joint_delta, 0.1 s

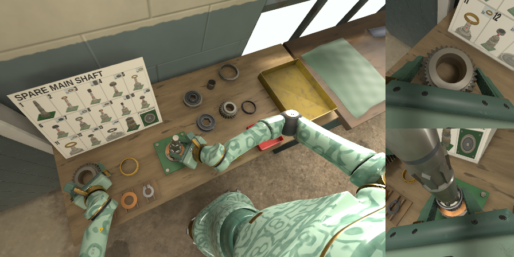R joints 69 10 -87 97 41 -79 -93, 527 97 79, 63 37 -68, 51 -86 1, 51. L joints 61 62 -76 90 35 -50 -94, 620 431 43, 73 18 -66, 23 -97 0, 110. Torso joints 288. Base. Camera 369 205 783, 25 -28 -93, -56 -82 10

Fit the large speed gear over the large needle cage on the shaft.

R498498498494497504498490 L501506504512500493504460 B500500500
